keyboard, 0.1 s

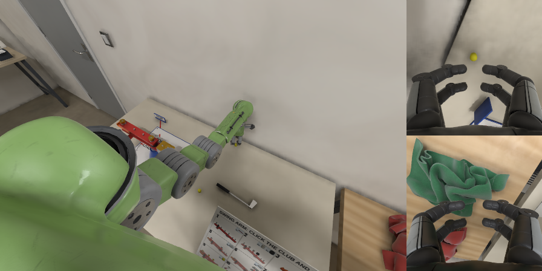R 651 656 -236, 0 100 0, -98 0 21, 28, tips 18 -22 130, 18 22 130, -18 22 130, -18 -22 130. L 188 737 531, 0 100 0, -5 0 -100, 24, tips 19 20 131, 18 -20 131, -18 -20 131, -18 20 131. Base. Camera 802, 0 79 61, 100 0 0

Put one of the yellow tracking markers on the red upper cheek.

R> f1 L> f2
